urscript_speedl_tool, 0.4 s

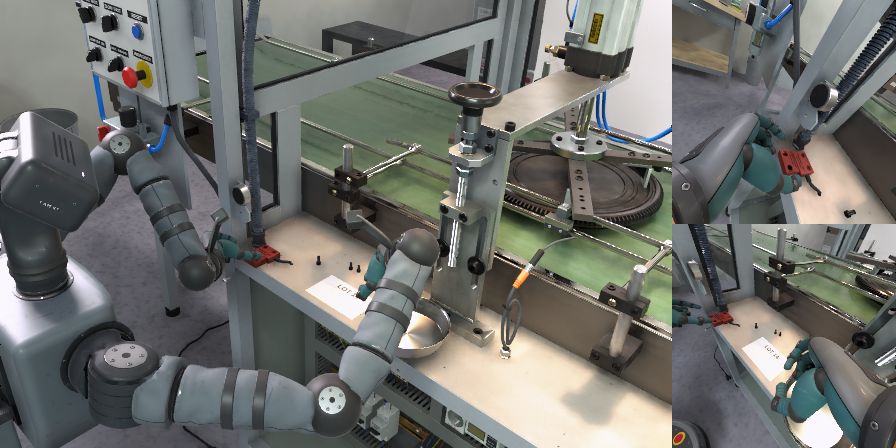R 61 697 935, -44 89 13, 29 0 96, 11, tips 17 28 107, 18 65 108, 7 43 74, -10 40 66, -21 39 59. L -175 743 1126, 62 47 63, 71 0 -70, 41, tips 15 -8 124, 15 -85 125, 6 -43 74, -10 -40 66, -22 -39 60. Camera 795, 1 52 86, 100 -2 0

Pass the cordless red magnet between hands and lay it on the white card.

speedl(in_tool([0.000, 0.000, 0.000, 0.00, 0.00, 0.00]), a=5) # right
rq_move(224) # right
set_thumb([0.000, 0.000, 0.000]) # right
set_index([-0.001, 0.003, 0.003]) # right
set_middle([0.000, 0.000, 0.000]) # right
set_ring([0.000, 0.000, 0.000]) # right
set_little([0.000, 0.000, 0.000]) # right
speedl(in_tool([0.001, -0.005, -0.001, 0.00, 0.00, 0.00]), a=5) # left
rq_move(146) # left
set_thumb([0.000, 0.000, 0.000]) # left
set_index([0.000, 0.000, 0.000]) # left
set_middle([0.000, 0.000, 0.000]) # left
set_ring([0.000, 0.000, 0.000]) # left
set_little([0.000, 0.000, 0.000]) # left
